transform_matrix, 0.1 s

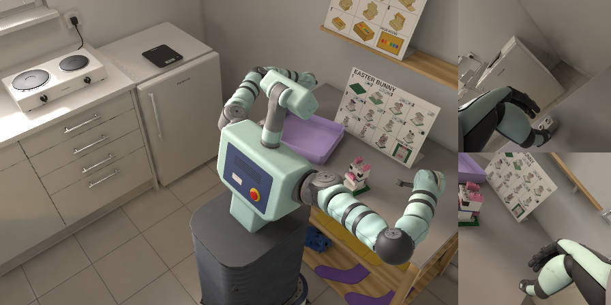R 384 -415 212, -1 -1 -100, 98 18 -2, 24, tips 13 21 104, 18 57 105, 4 58 106. L 613 420 41, 0 0 -100, 18 -98 0, 30, tips 13 -18 104, 18 -61 105, 4 -61 105. Base. Camera -619 -704 1298, 42 58 -70, 78 -63 -5
right matrix: -0.181 0.983 -0.015 0.384 0.983 0.181 -0.006 -0.415 -0.003 -0.016 -1.000 0.212; gripper: 0.024; thumb: 0.013 0.021 0.104; index: 0.018 0.057 0.105; middle: 0.004 0.058 0.106
left matrix: 0.984 0.177 -0.001 0.613 0.177 -0.984 -0.002 0.420 -0.001 0.002 -1.000 0.041; gripper: 0.030; thumb: 0.013 -0.018 0.104; index: 0.018 -0.061 0.105; middle: 0.004 -0.061 0.105
base: 0.000 0.000 0.000

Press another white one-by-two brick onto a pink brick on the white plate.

right middle: 0.005 0.057 0.106
left matrix: 0.984 0.176 -0.001 0.612 0.176 -0.984 -0.002 0.420 -0.002 0.002 -1.000 0.026; gripper: 0.023; thumb: 0.013 -0.022 0.104; index: 0.018 -0.057 0.105; middle: 0.004 -0.056 0.105
